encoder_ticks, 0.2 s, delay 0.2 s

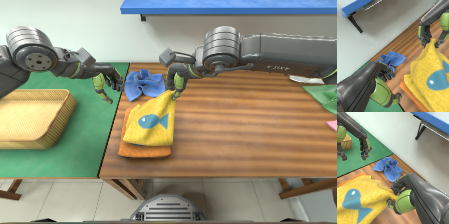R joints 101 36 -90 118 -108 66 -108, 439 -14 155, -9 19 -98, 94 35 -2, 15, tips 16 32 124, 21 63 125, 4 62 125, -12 57 122, -28 59 109. L joints 74 61 -58 122 78 -75 43, 439 176 155, -10 -19 -98, -94 34 3, 46, tips 15 -16 124, 21 -77 125, 4 -77 126, -12 -78 121, -28 -79 110. Torso joints 307. Base. Head 0 52. Camera 97 1 489, 62 0 -78, 0 -100 0
3196,2457,1021,3391,821,2800,820,15,16,32,124,21,63,125,4,62,125,-12,57,122,-28,59,109,2891,2741,1386,3436,2939,1194,2542,46,15,-16,124,21,-77,125,4,-77,126,-12,-78,121,-28,-79,110,307,0,0,2048,2047,2634

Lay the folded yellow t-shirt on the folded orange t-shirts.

3198,2455,1021,3397,821,2803,826,15,15,32,124,21,63,125,4,62,125,-12,57,122,-28,59,109,2891,2740,1386,3436,2939,1193,2542,46,15,-16,124,21,-78,125,4,-77,126,-12,-78,121,-27,-80,110,307,0,0,2048,2049,2634
